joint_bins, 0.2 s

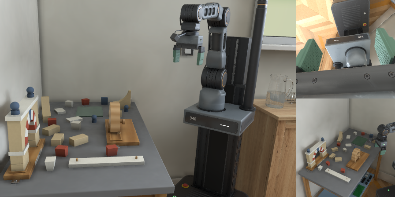R joints -1 -1 97 0 84 1, 429 7 375, 0 0 -100, 0 -100 0, 94. Torso joints 466. Base. Camera 1504 492 510, -82 -51 -25, -54 84 5

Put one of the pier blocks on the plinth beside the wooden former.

128 127 128 128 128 128 255 128 138 128 116
